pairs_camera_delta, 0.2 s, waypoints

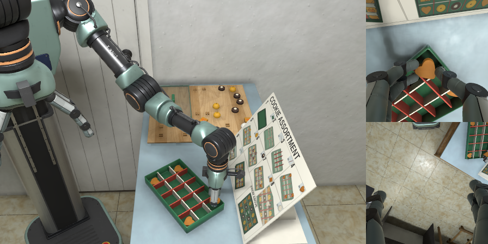R -233 33 536, 0 78 63, 83 -35 43, 126, tips 0 -75 146, 12 74 147, -12 74 147. L 99 241 1029, 0 78 63, -14 62 -77, 24, tips 0 21 146, 12 -21 147, -12 -21 147. Base. Camera 1741, 0 -78 -63

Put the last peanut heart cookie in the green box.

R: position x=+0 y=+0 z=+0 index index_x=+0 index_y=+0 index_z=+0 middle middle_x=+0 middle_y=+0 middle_z=+0 | L: position x=-1 y=+4 z=+4 grip=-15 thumb thumb_x=+0 thumb_y=-4 thumb_z=-1 index index_x=+0 index_y=+3 index_z=-1 middle middle_x=+0 middle_y=+3 middle_z=-1 | base forward=+0 left=+0 turn_left=+0.0
